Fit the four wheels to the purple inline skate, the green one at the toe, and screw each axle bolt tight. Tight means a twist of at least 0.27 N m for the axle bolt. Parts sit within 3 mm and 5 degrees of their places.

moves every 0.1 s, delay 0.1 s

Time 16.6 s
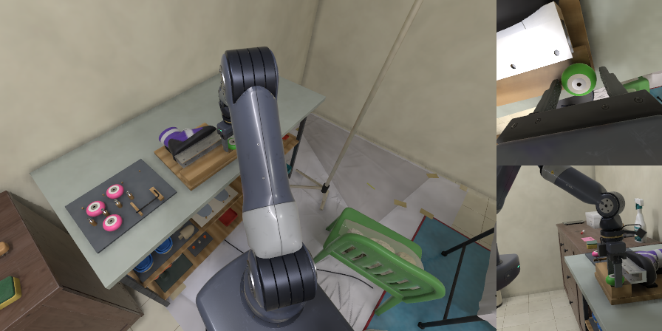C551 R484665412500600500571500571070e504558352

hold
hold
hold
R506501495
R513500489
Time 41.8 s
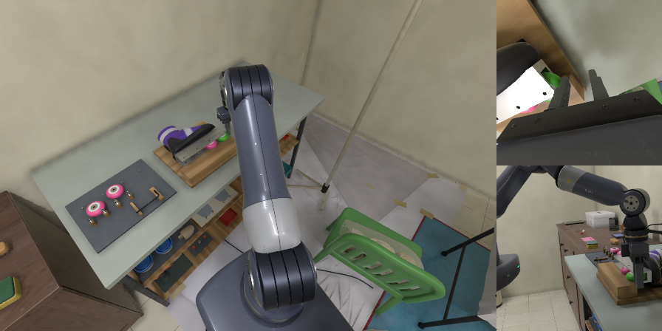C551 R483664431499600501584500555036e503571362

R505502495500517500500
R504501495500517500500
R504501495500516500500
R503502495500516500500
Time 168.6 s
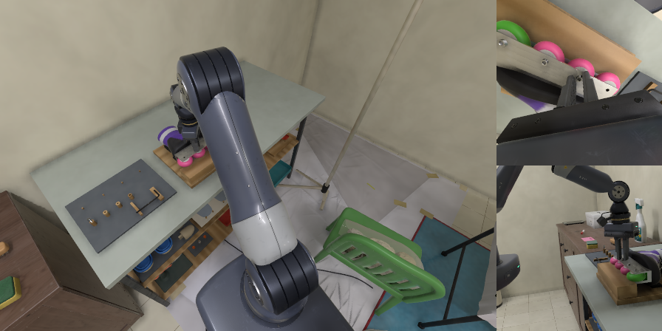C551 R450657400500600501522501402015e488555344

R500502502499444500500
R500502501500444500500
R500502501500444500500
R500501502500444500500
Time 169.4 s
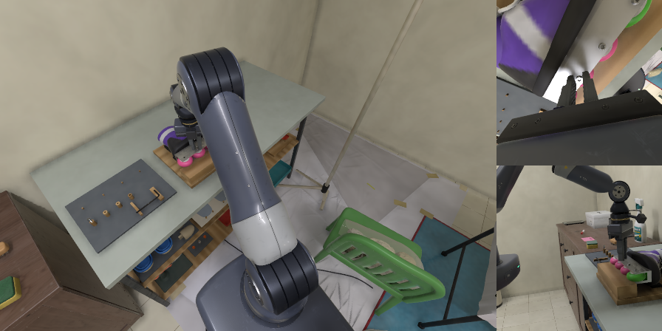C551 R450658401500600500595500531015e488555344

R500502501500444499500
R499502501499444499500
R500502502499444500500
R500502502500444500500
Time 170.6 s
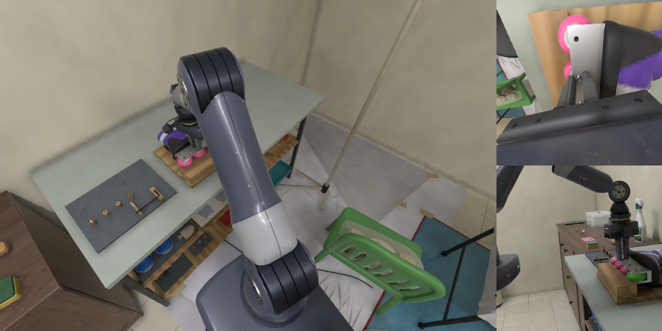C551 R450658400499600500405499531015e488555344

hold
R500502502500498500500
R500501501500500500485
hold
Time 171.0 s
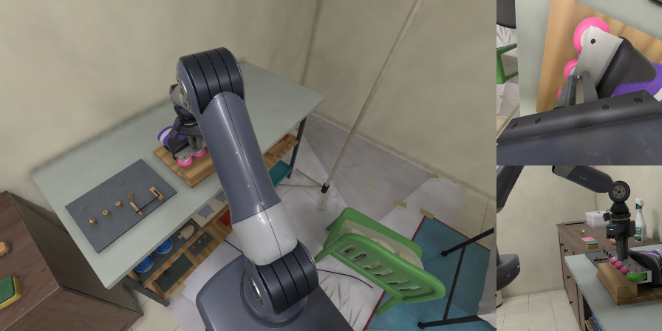C551 R450658400500600501401500512014e488555344

hold
hold
R500502502499504501500
R500502502499523501500
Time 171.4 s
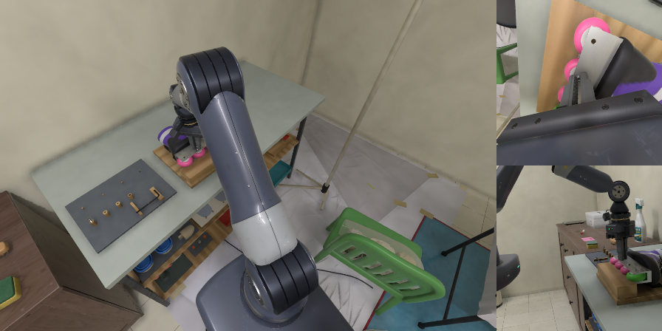C551 R450657400500600501401500513009e488555344

R500502502500544500500
R500502502500554500500
R500502502500555500500
R500502502500556500500
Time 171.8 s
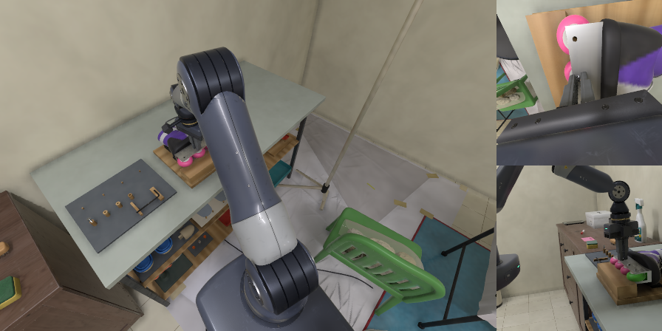C551 R450658400500600500428500569009e488555344

R500502502500557500500
R500502502500556501500
R500502502500556501500
R500502502500556500500
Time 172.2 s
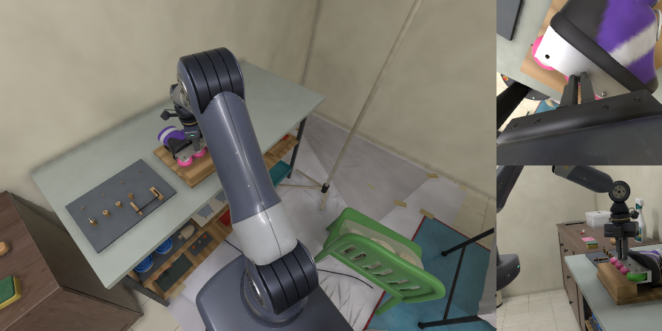C551 R450658400500600500504500600009e488555344

R500502502500556500500
R500502502500556500500
R500502502500556500500
R500502502500555500500
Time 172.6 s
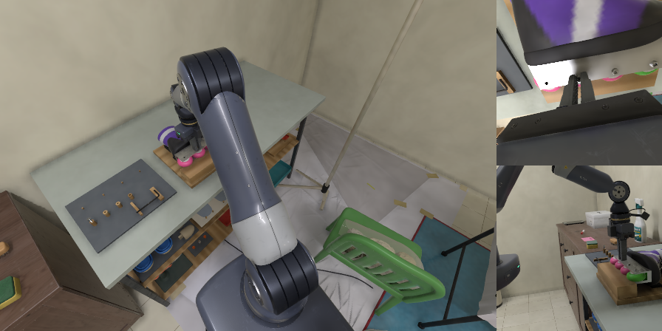C551 R450658400500600500577500564009e488555344

R500502502500555500500
R500502502500556500500
R500502502501557500500
R500502502501556500500
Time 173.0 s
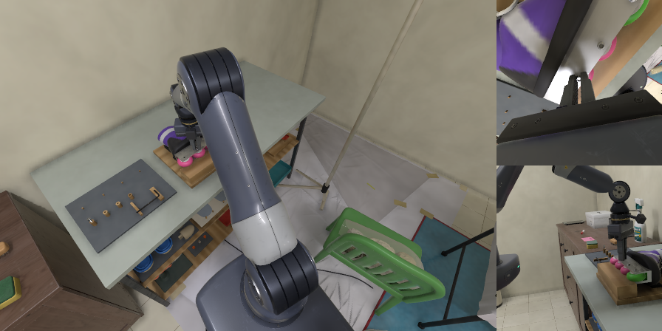C551 R450658400500600500599500487009e488555344

R500502502500556501500
R500502502500556501500
R500502502500556500500
R500502502500556500500
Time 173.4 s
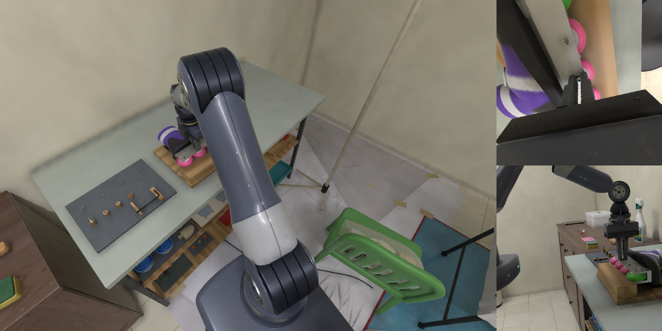C551 R450658400500600500556500417009e488556344

R500502502501556500500
R500502502500556500500
R500502502500556500500
R500502502500556500500
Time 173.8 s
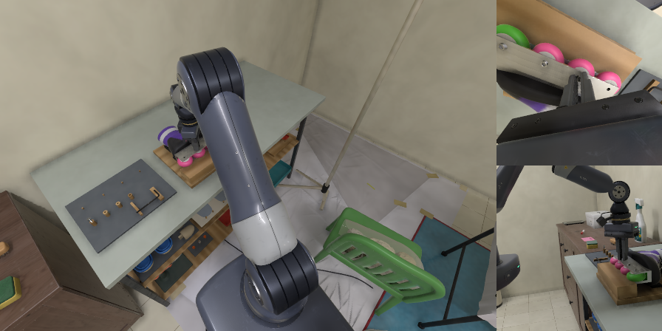C551 R450658400500600500476500403009e488556344

R500502502500552500500
R500502502500532500500
R500502502500512500500
hold
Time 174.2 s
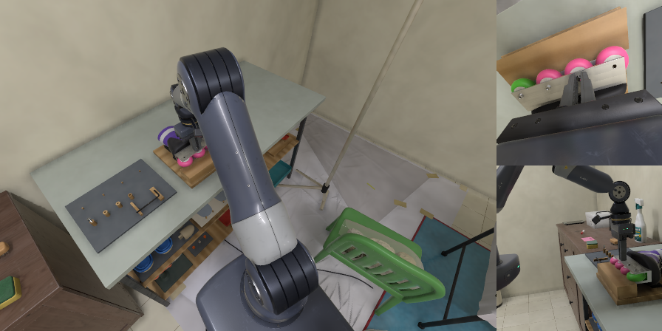C551 R450658400500600500426500433009e488556344

hold
R500502502500499500514
R500502502500499500507
hold
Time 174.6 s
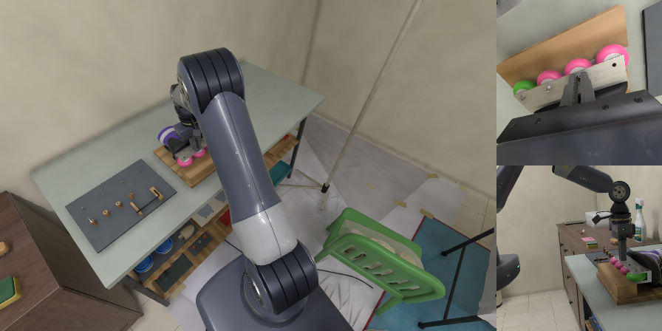C551 R450658401500600500425500433009e488556344

hold
hold
hold
R499502501500497500500
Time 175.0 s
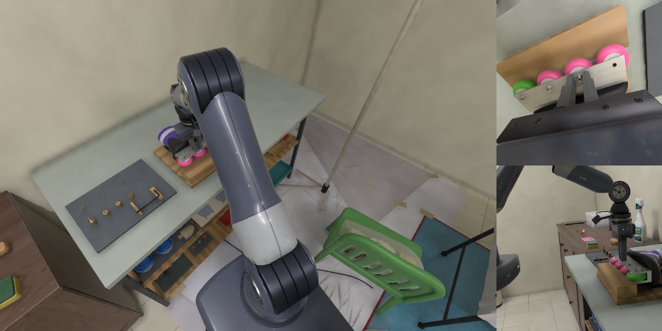C551 R450658401500600500426500433016e488556344

R499502501500477500500
R500502502500456500500
R500502502500446500500
R500502502500444500500
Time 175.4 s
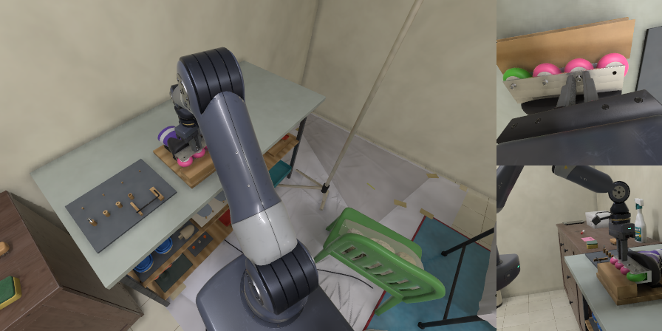C551 R450658401500600500460500408016e488555344

R500501501499444499500
R500501502499444499500
R500502502500444500500
R500502502500444500500
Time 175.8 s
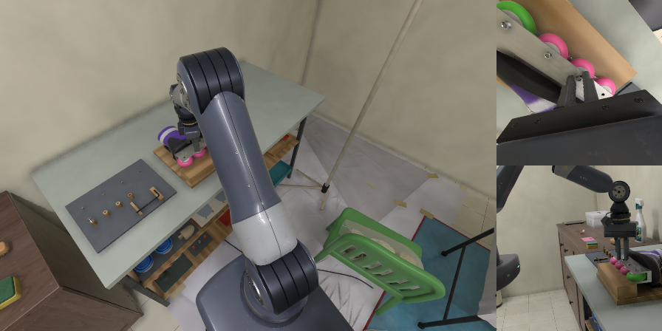C551 R450658401500600500542500409016e488555344

R500502501499444500500
R500502502499444499500
R500502502500444499500
R499502502500444500500
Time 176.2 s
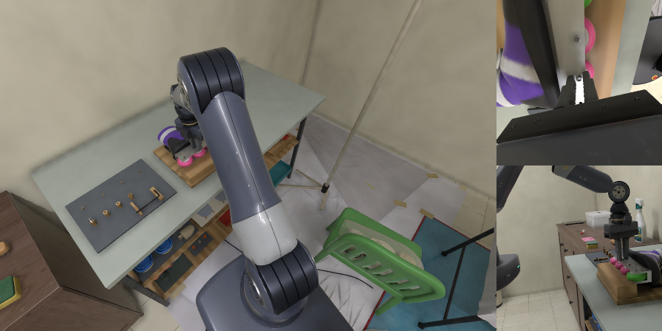C551 R450658401500600500595500470016e488555344

R500502501499444500500
R500502502499444499500
R500502502500444499500
R500502502500445500500
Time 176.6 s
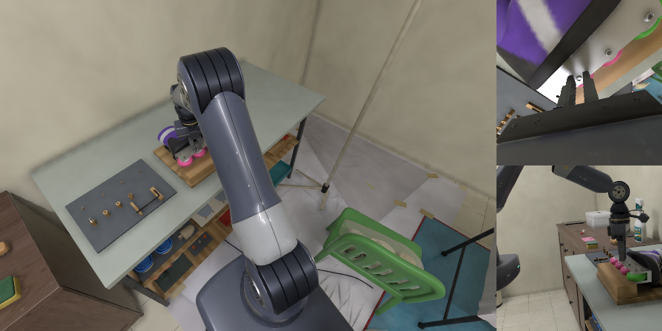C551 R450658401500600500586500551016e488555344

R500502501499444500500
R500502502499444499500
R500502502500444499500
R500502502500444500500
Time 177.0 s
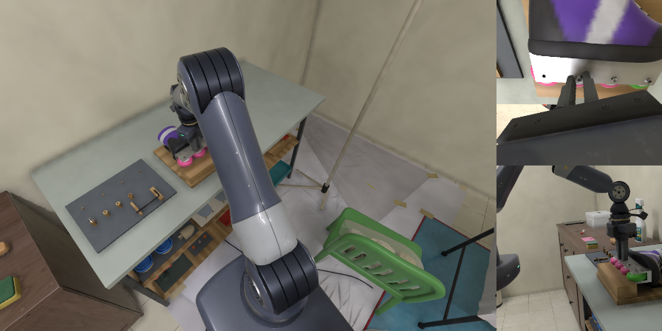C551 R450658401500600500521500598016e488555344

R500501501499444500500
R500502502499444500500
R500502502500444500500
R500502502500444500500
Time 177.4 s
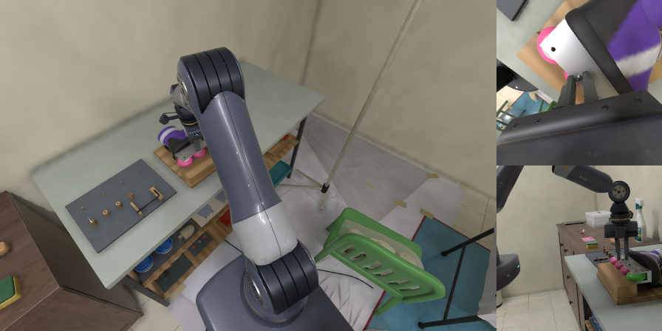C551 R450658401500600500441500581016e488555344

R499501501500444499500
R499502502500448499500
R500502502500467500500
hold
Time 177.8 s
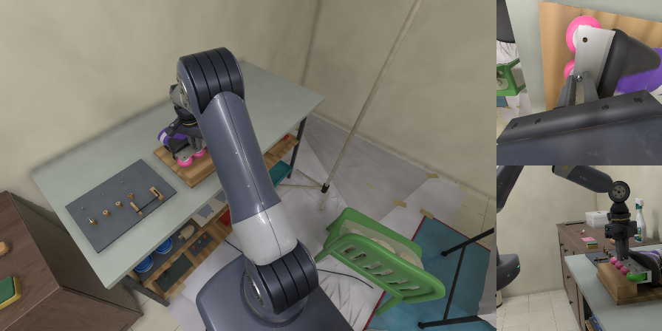C551 R450658400500600500401500516016e488555344

hold
R500502502500500500485
hold
hold
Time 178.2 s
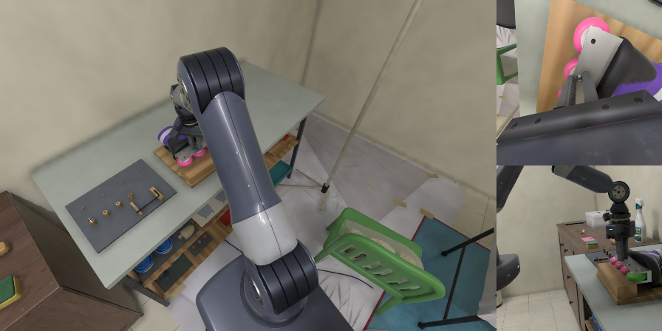C551 R450658401500600501401500512010e488555344

hold
R500502501499504500500
R500502501499523500500
R500502501500544500500
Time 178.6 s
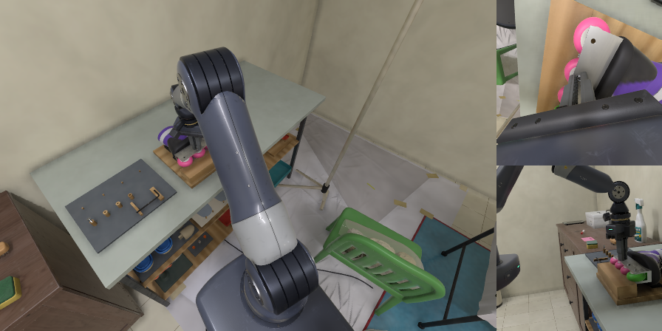C551 R450658401500600500402500519009e488555344

R499502501500554500500
R499502501500556500500
R499502501500555501500
R499502502500556501500
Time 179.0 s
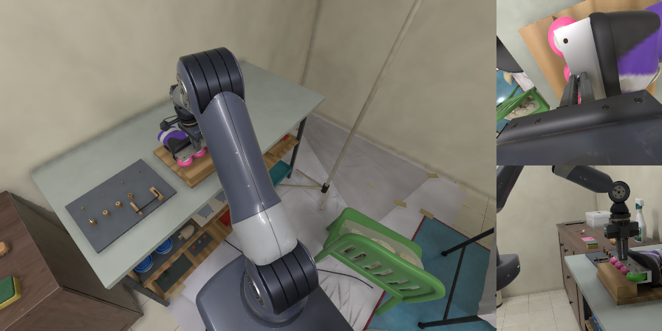C551 R450658400500600501444500583009e488555344

R499502502500556501500
R499502502500555501500
R499502502500555501500
R499502502500556501500
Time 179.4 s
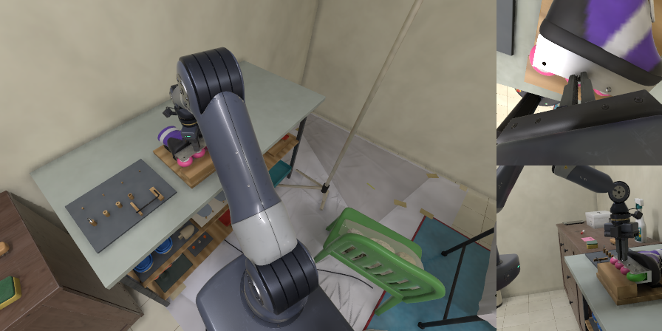C551 R450658400500600500524500597009e488556344

R499502502500556501500
R499502502500556501500
R499502502500556501500
R499502502500556501500
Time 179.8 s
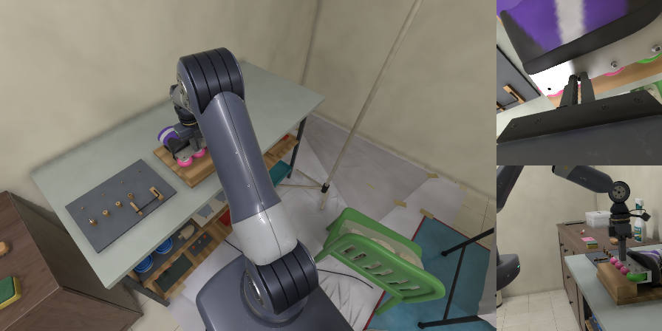C551 R450658400500600500588500547009e488556344

R499502502500555501500
R500502502500555500500
R500502502500556500500
R500502502501556501500
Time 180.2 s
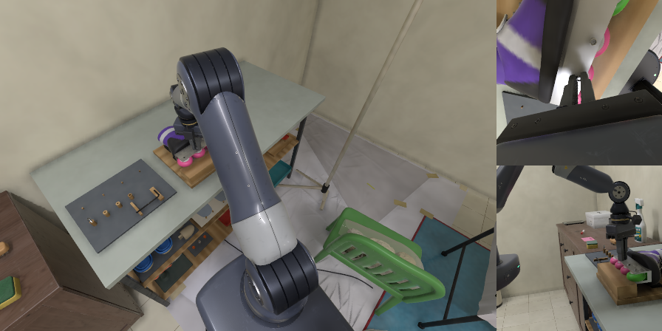C551 R450658400500600500594500467009e488556344

R500502502501556501500
R500502502500556500500
R500502502500556500500
R500502502500556500500
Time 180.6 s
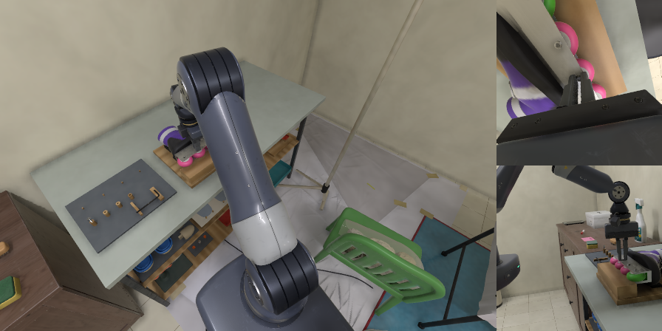C551 R450658400500600500538500407009e488556344

R500502502500556501500
R500502502500556501500
R500502502500556500500
R500502502500551500500
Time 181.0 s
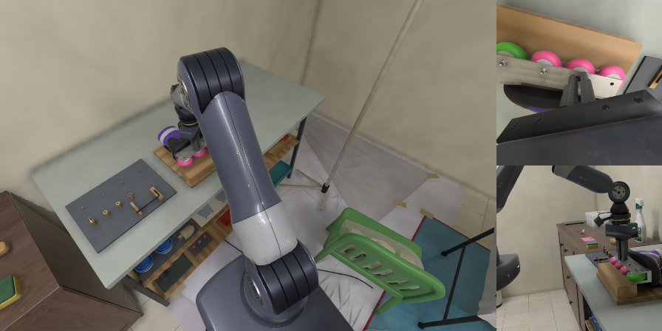C551 R450658401499600500456500410009e488556344

R500502502500532500500
R500502501500512500500
hold
hold
